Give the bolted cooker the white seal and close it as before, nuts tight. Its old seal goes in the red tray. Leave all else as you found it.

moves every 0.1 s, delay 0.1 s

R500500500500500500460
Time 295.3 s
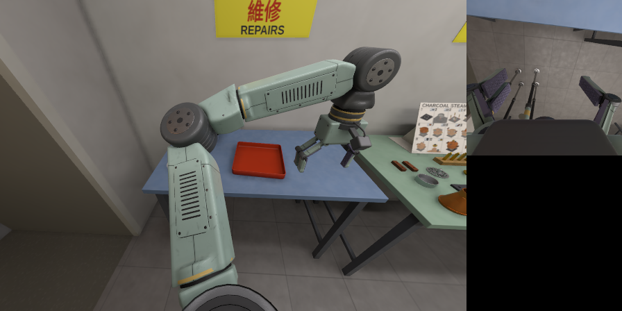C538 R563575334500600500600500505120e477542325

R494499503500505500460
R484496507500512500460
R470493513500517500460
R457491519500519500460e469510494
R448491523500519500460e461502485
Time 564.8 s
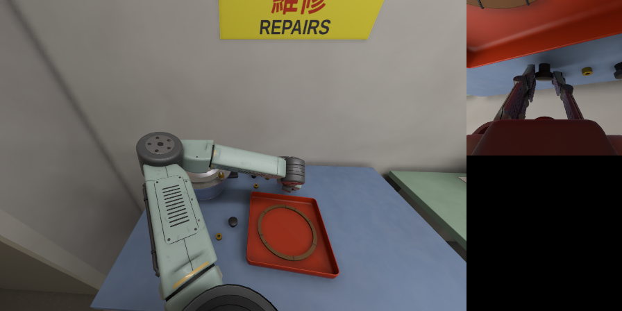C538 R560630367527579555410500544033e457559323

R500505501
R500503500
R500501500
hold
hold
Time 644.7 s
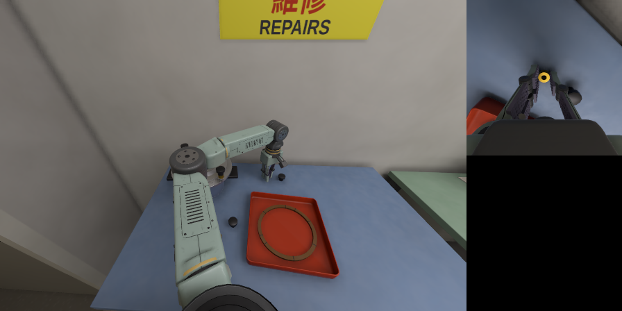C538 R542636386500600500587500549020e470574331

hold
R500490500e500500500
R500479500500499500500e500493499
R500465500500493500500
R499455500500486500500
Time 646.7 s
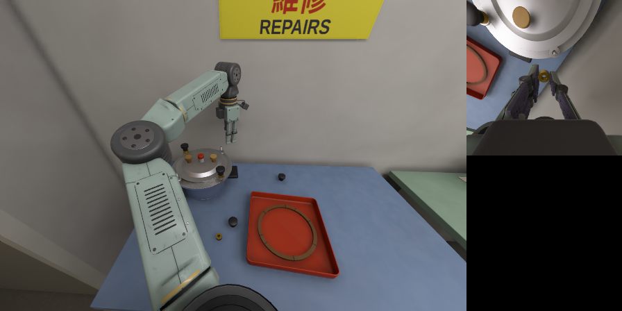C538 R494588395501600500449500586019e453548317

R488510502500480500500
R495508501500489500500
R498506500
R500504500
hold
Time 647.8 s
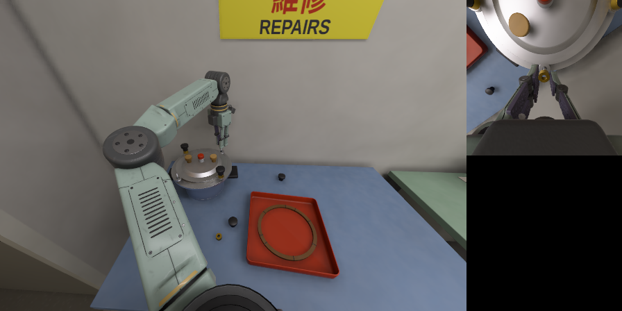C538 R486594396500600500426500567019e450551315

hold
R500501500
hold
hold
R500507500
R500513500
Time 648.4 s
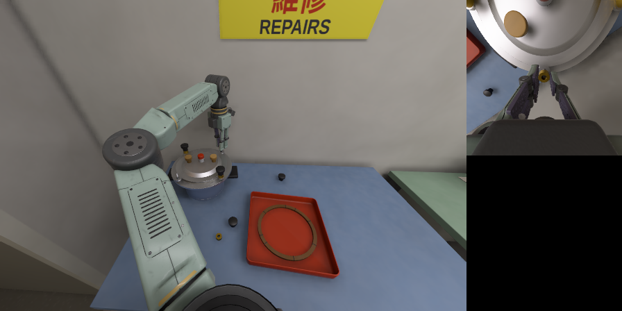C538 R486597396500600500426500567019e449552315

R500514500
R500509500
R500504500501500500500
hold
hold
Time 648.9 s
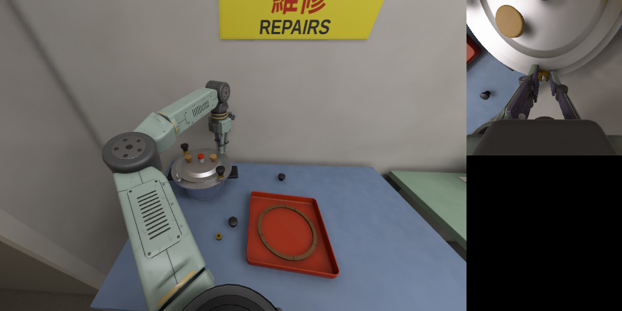C538 R486602396500600500426500567019e448554315

R500501500500500500510
R500501500500500500509
hold
hold
R500498500
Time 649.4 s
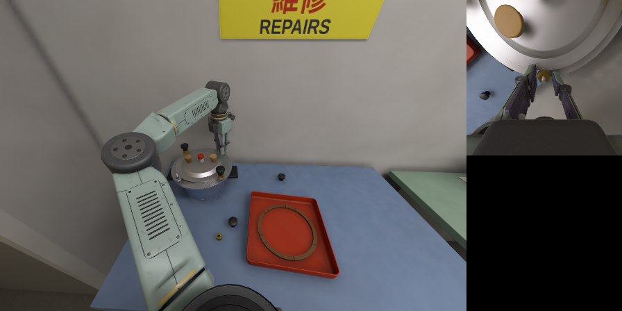C538 R486602396500600500426500567028e447554315

R500490500
R502481500500499500517
R508476499500496500500
R516478497500492500500
R531483494500488500500
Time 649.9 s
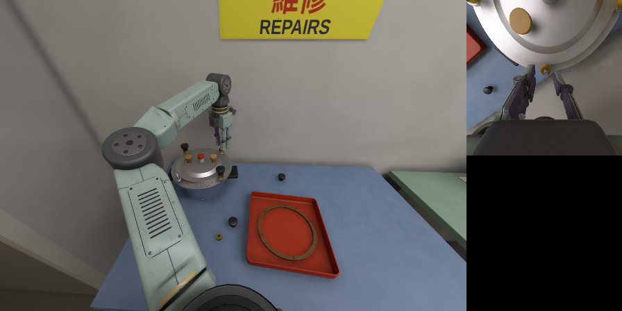C538 R488594396500600501423500564036e449551315

R545490492500485500500
R556495491500484500500
R560499490499484500500
R564500489499484500500
R564500489500484500500
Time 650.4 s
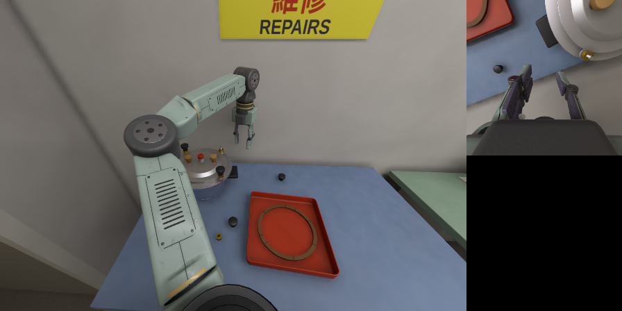C538 R510591392500600500410500544045e459546319

R563500489500484500500
R563501489500484499500
R555504491500484500500
R549508491501483500500
R540521493501483500500
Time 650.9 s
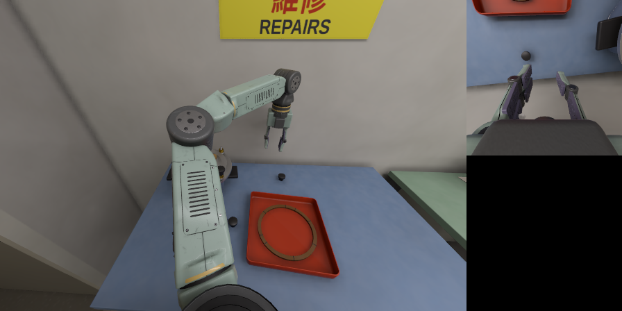C538 R545592386499600500401499513045e477544326

R531535495500484499500
R522550496500484499500
R515556498500484499500
R508553498500484499500
R504544499500485500500
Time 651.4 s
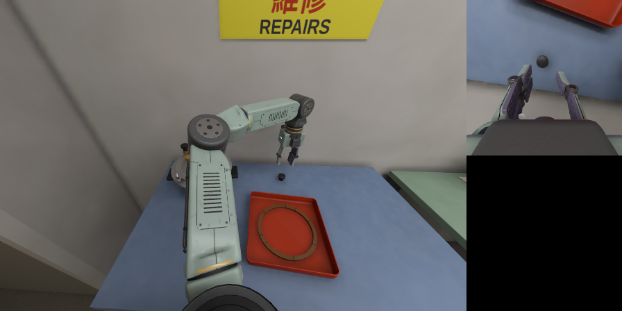C538 R558613384500600500401500484045e485550330

R500529500500488500500
R500519500500491500500
R499510500501495499500
R500506500
hold
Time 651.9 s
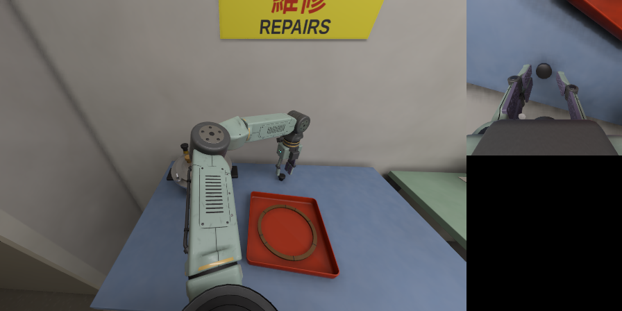C538 R558626384500600500405500468045e485556332

hold
R500500500
hold
R500501500
R500507500
R501514500
R501515500
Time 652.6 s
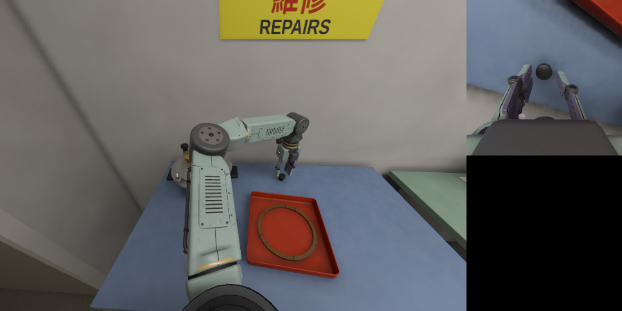C538 R558628384500600500405500468045e484557332

R501512500
R500508500
R500506500
hold
hold
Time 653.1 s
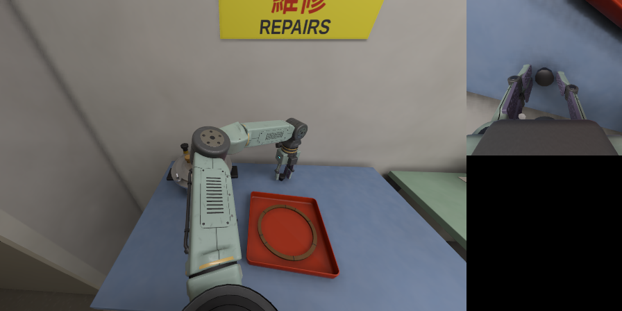C538 R559633384500600500405500468045e484560333

R500499500500500500477
hold
hold
hold
hold
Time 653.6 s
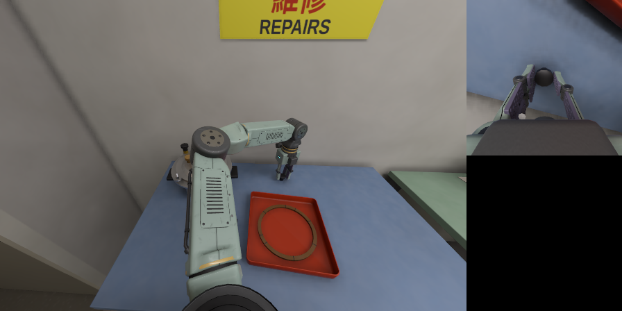C538 R559633384500600500405500468033e484560333

hold
hold
hold
hold
hold
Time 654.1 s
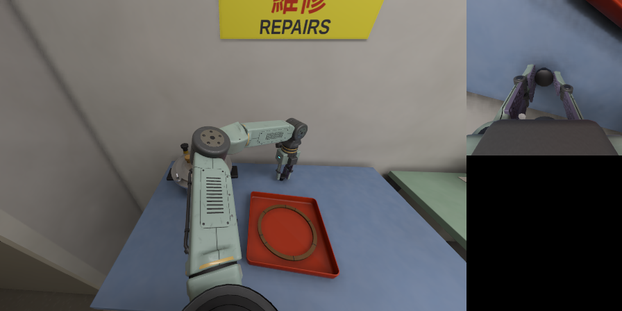C538 R559633384500600500405500468032e484560333

R500490500
R500478500500499500500
R499463500500493500500
R499454500499486501500
R499443501499478501500e504481494
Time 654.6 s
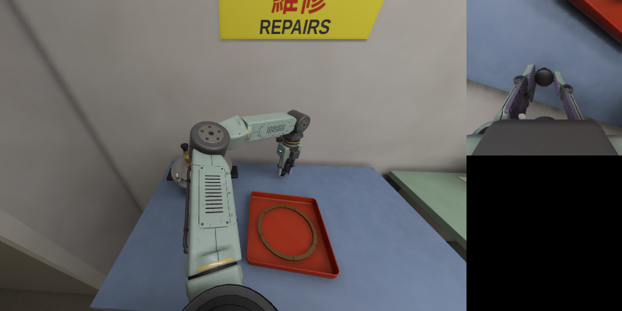C538 R558622384500600501407501462032e484556332

R498437501500472500500e504481494
R491436502500469500500e501478491
R484440502500469500500e498482492
R476452504500469500500e493486493
R468466506500469501500
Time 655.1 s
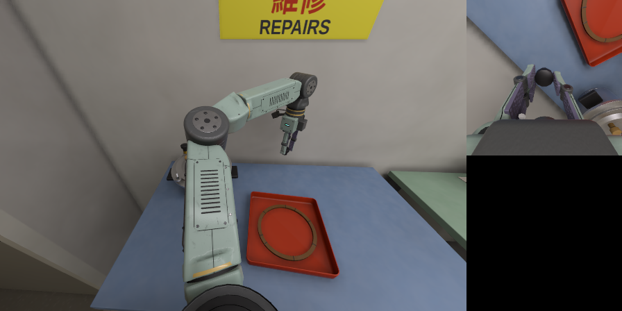C538 R554591384500600500438501422032e485545328

R459481508499470500500
R451492508499470500500
R443499510500469500500e464505492
R437500511500468501500e463508491
R436501511500469500500
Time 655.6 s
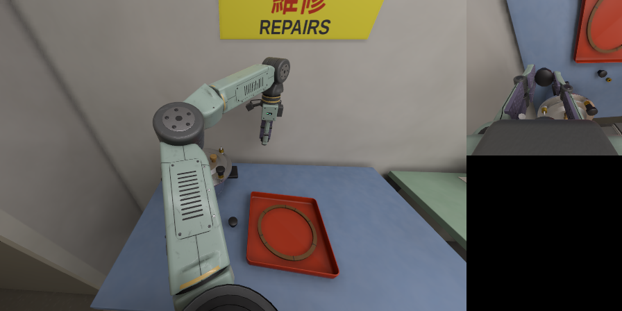C538 R529584389500600500489500401032e473541323

R436500511500470500500
R435500511500469501500
R439501511500470501500
R447504509500470500500
R457507507500470500500
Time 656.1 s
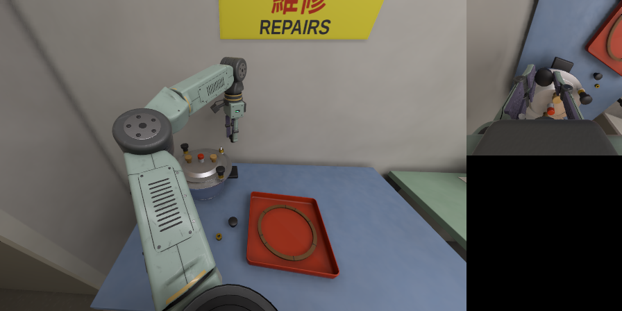C538 R497584394500600500543500410032e458542316

R473509505500474500500
R485510503500480501500
R494509501500489501500
R498506500
R500504500500499500500
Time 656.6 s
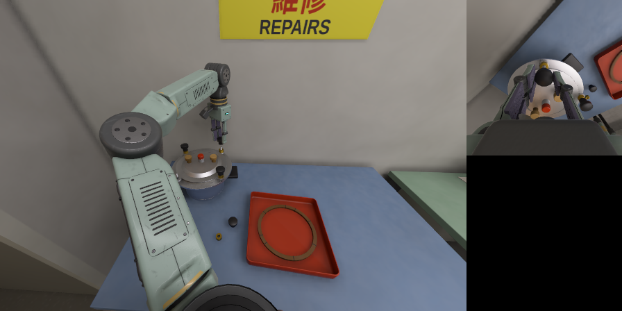C538 R486589396500600500571500430032e453543314

hold
R500501500
hold
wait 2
R501505500
R501510500
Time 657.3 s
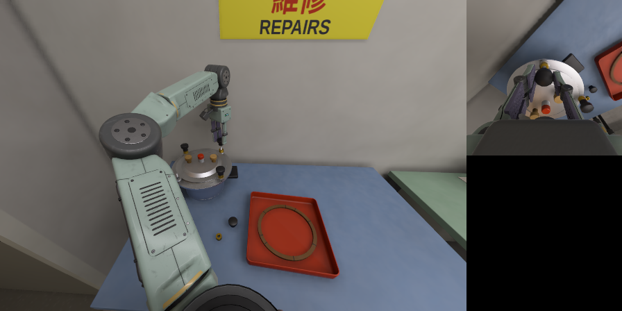C538 R486589396500600500571500430032e453543314

R500512500
R500511500
R500508500
R500506500
hold
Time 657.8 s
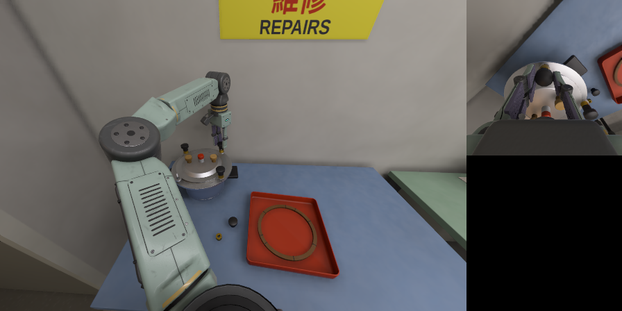C538 R486595396500600500571500430032e451545314

hold
R500502500500523500500
R500501500500546500500
R500501500500558500500
R500501500500559500500
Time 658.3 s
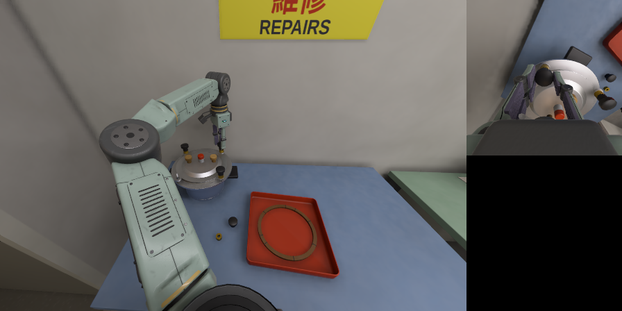C538 R486595396500600500538500408032e451546314

R500501500500559500500
R500501500500558500500
R500501500500559500500
R500501500500559500500
R500501500500559500500
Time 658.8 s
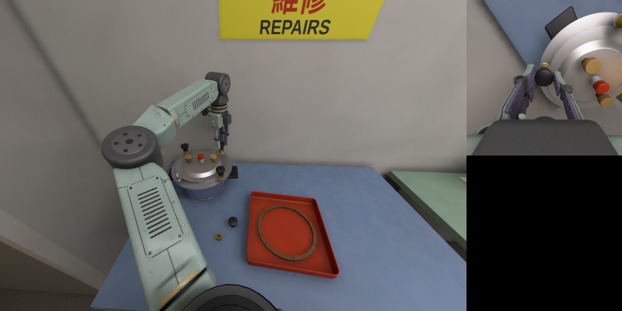C538 R486595396500600500440500420032e450550315

R500501500500558500500
R500501500500558500500
R500501500500559500500
R500501500500558500500
R500501500500557500500
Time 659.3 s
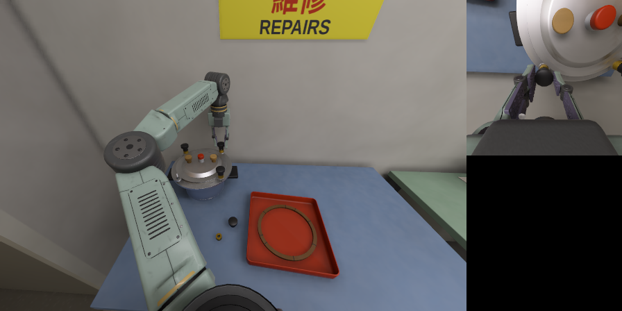C538 R486595396500600500401500511032e449554316

R500501500500558500500
R500501500500559500500
R500501500500558500500
R500501500500558500500
R500501500500558500500e501499501
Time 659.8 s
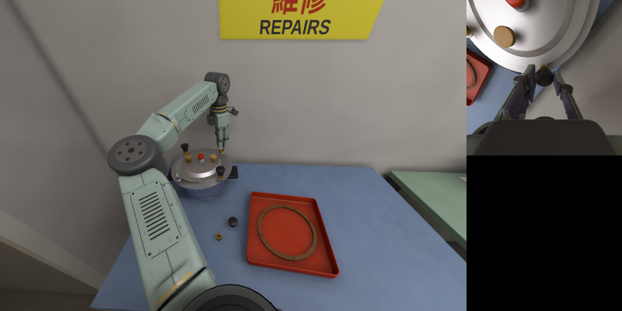C538 R486595396500600500459500591032e449557317

R500501500500557500500
R500501500500557500500
R500501500500558500500
R500501500500558500500
R500501500500559500500
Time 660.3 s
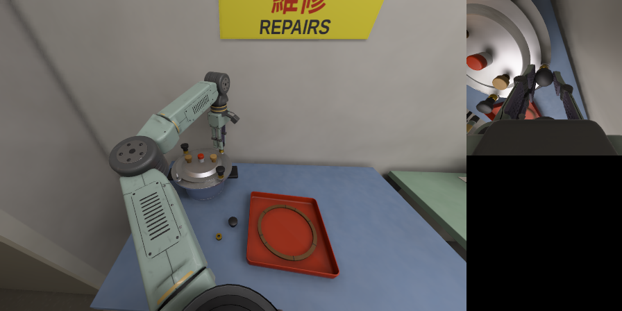C538 R486595396500600500556500583032e449558317

R501501500500558500500e500493497
R501501500500558500500
R500501500500558500500
R500501500500554500500
R500501500500535500500
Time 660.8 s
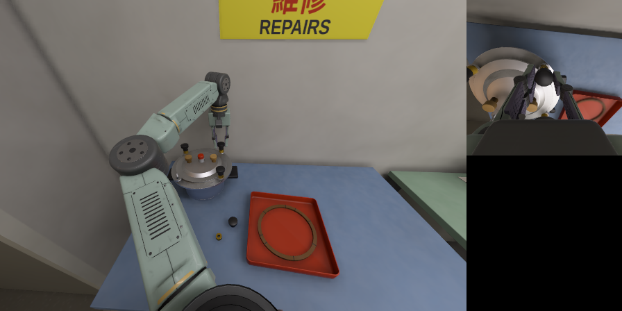C538 R486595396500600500600500494032e449557317

R500501500500514500500
hold
hold
R500501500500500500510
R500501500500500500508
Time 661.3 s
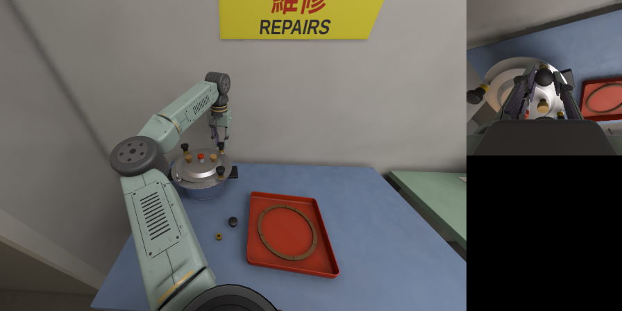C538 R486595396500600500596500473032e449558318

hold
hold
R500500500500496500500
R500500500500477500500
R500500500500456500500
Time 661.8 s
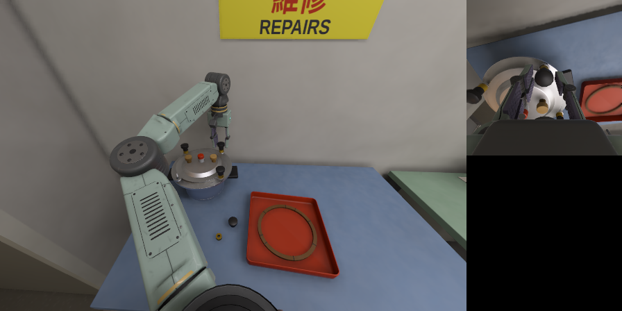C538 R486595396500600500598500478040e449558318

R500499500500444500500
R500499500500442500500
R500499500500442500500
R500500500500441500500
R500500500500441500500
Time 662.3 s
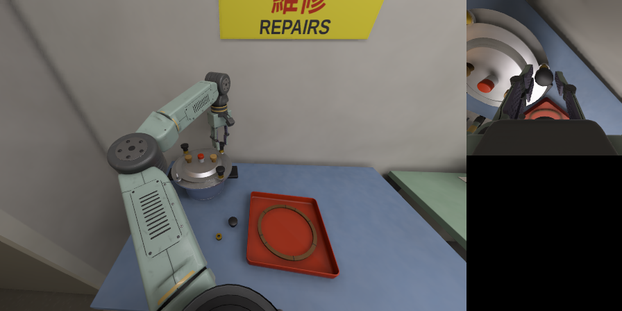C538 R486595396500600500572500570040e449555317

R500500500500442500500
R500500500500441500500
R500500500500441500500
R500500500500441500500
R500500500500441501500e502488495
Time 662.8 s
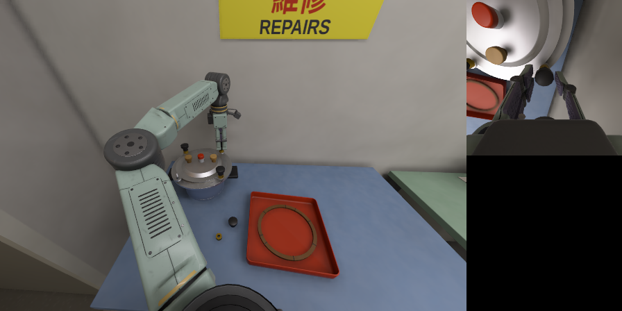C538 R486595396500600500477500597040e449552316

R500499500500441500500
R500499500500441500500
R499500500500441500500
R500500500500442500500
R500500500500442500500
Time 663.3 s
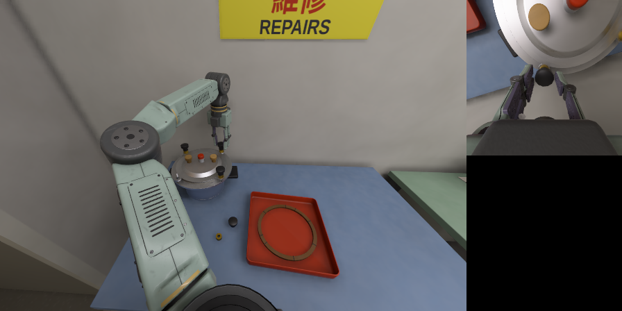C538 R486595396500600500404500529040e451547314

R500500500500441500500e500499499
R500500500500442500500
R500500500500441500500e500498499
R500499500500442501500e500502501
R500500500500441500500
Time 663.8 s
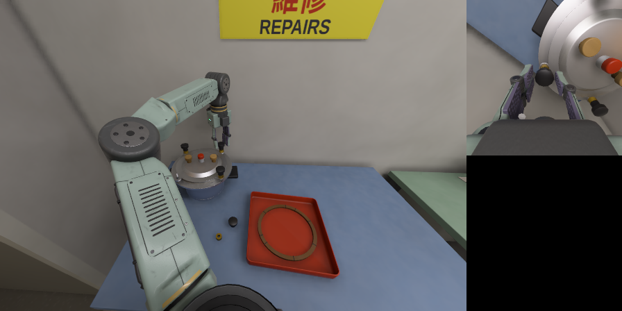C538 R486595396500600500420500440040e451545313

R500501500500442500500
R500500500500445500500e499502500
R500499499500464500500
R499501500500486500500
hold
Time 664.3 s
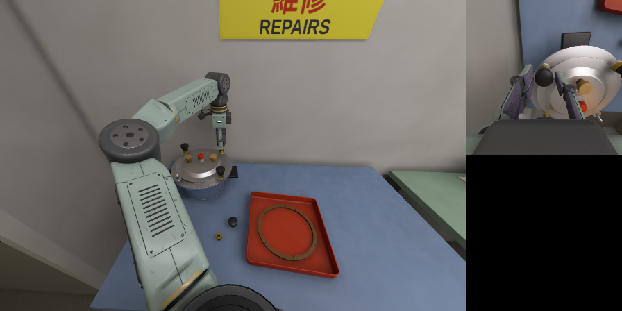C538 R486595396500600500502500400040e451546314

R501500500500500500482
hold
R500500500
hold
hold
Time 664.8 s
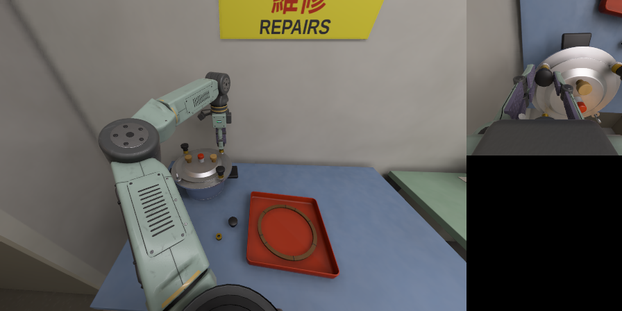C538 R486595396500600500502500400033e451546314

hold
hold
hold
R499500500500504500500
R499500500500523500500
